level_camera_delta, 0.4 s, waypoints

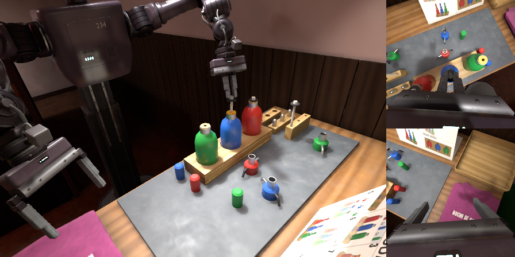R -250 330 283, 42 89 -16, -36 0 -93, 110. L 105 316 705, 8 91 -40, -98 0 -20, 12. Base. Camera 585, -4 53 85, 100 8 0

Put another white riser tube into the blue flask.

R500500500500500500500 L500540500500500500496 B500500500
